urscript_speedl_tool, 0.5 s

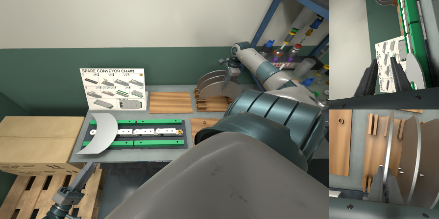R 391 663 669, 0 100 0, 0 0 100, 6. L -342 690 173, 41 -2 91, 1 100 2, 30. Base. Head -43 54. Camera 852, 0 81 58, 100 0 0

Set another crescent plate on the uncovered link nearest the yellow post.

speedl(in_tool([-0.001, 0.000, -0.031, 0.00, 0.00, 0.00]), a=5) # right
rq_move(254) # right
speedl(in_tool([0.000, 0.000, 0.000, 0.00, 0.00, 0.00]), a=5) # left
rq_move(194) # left
set_base([0.000, 0.000, 0.000])
set_head([0.00, 0.00])
